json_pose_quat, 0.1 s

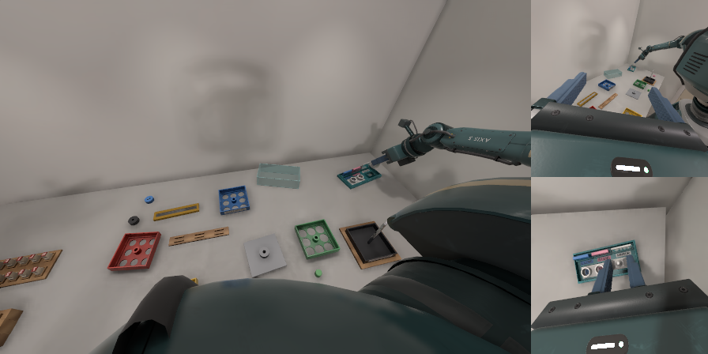R 410 -656 84, 54 0 -84, -1 -100 0, 25. L 318 331 331, 32 -94 -7, -95 -32 -7, 110. Base. Head -25 45. Camera 103 -35 536, 64 -30 -71, -42 -91 0
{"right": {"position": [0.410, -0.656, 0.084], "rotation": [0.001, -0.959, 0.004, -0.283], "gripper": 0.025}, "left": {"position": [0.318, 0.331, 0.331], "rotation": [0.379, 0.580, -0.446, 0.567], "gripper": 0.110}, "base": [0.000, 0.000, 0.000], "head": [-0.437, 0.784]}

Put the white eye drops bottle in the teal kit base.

{"right": {"position": [0.409, -0.657, 0.079], "rotation": [-0.001, -0.959, 0.004, -0.283], "gripper": 0.019}}
